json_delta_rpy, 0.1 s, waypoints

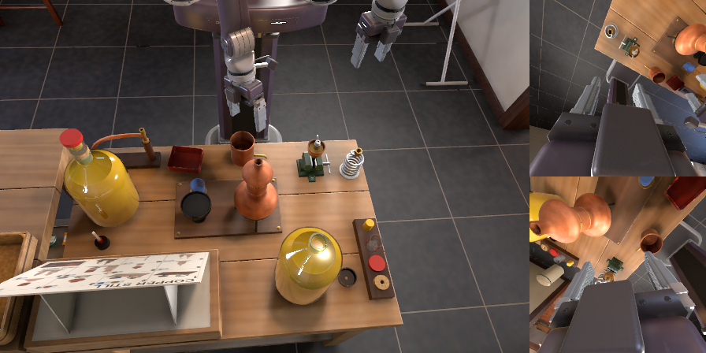R 387 -28 1022, 21 10 -97, -74 -63 -23, 93. L 334 276 1178, 0 -1 -100, 31 -95 0, 61. Base. Camera 1039 -84 1813, -50 9 -86, 9 99 6

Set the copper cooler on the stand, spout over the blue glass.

{"right": {"position": {"x": -21.6, "y": -5.4, "z": -34.6}, "rotation": {"roll": 0.2, "pitch": 3.4, "yaw": -8.5}}, "left": {"position": {"x": -0.4, "y": -0.3, "z": -0.9}, "rotation": {"roll": 0.2, "pitch": -0.6, "yaw": -0.3}}}
